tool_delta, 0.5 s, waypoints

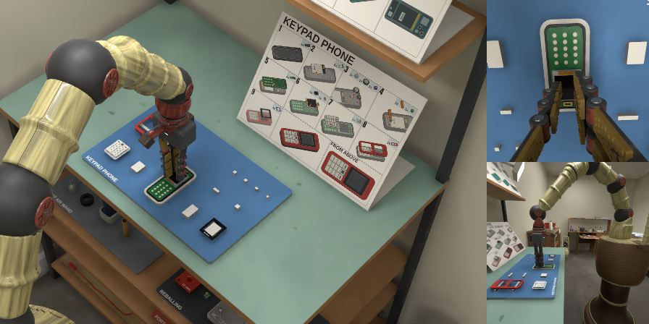R -109 1456 1207, -1 100 0, -73 -1 68, 16. Camera 1502, 3 76 65, 100 -3 0

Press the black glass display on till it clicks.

R501499514
